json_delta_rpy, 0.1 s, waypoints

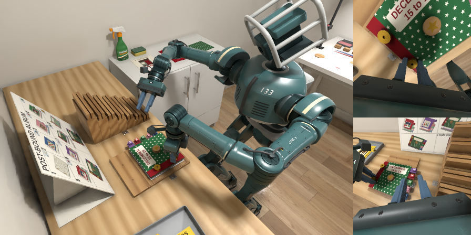R 515 -200 146, 67 46 -58, 57 -82 0, 28. L 488 15 52, 0 0 -100, -76 -65 0, 24. Base. Camera 775 483 749, -39 -63 -67, -86 51 2

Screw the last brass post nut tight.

{"right": {"position": {"x": 0.7, "y": 0.1, "z": -0.9}}, "left": {"position": {"x": 0.4, "y": -0.8, "z": 0.2}, "rotation": {"roll": 0.1, "pitch": 0.1, "yaw": -42.4}, "grip": 0.18}}
